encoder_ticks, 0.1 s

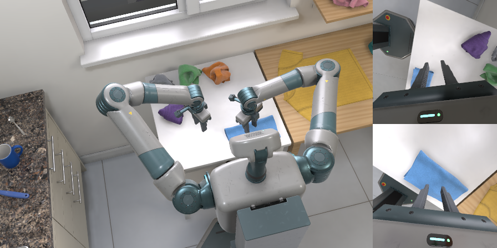R joints 89 32 -96 129 -94 91 65, 448 -126 857, 0 -10 -100, 53 -84 8, 40. L joints 125 28 -124 127 103 -56 24, 475 103 941, 6 -7 -100, 90 44 2, 40. Torso joints 637. Base. Camera -485 254 2536, 52 -5 -85, -22 -97 -8
3063,2410,961,3512,978,3088,2787,40,3466,2364,637,3498,3219,1412,2318,40,637,0,0,2048

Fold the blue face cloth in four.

3054,2346,958,3477,973,3103,2943,40,3502,2426,619,3507,3213,1419,2390,40,637,0,0,2048
